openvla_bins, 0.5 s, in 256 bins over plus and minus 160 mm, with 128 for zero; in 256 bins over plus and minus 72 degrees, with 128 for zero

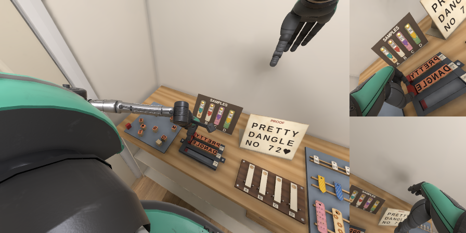R 285 -173 370, 3 67 74, 60 -60 52, 96, tips 15 -12 123, 21 106 124, 4 106 125, -13 107 122, -28 104 102. L 74 91 624, -6 77 63, -51 52 -68, 9, tips 15 -30 124, 15 -63 125, 6 -44 63, -10 -42 56, -22 -41 51. Base. Head 37 46. Camera 1391, -3 -67 -74

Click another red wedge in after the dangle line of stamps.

128 128 128 128 128 128 255 128 128 128 128 128 128 128 128 128 128 128 128 128 128 128 129 131 129 130 129 127 0 128 128 128 128 128 128 128 128 128 128 128 128 128 128 128 128 128 128 128 128
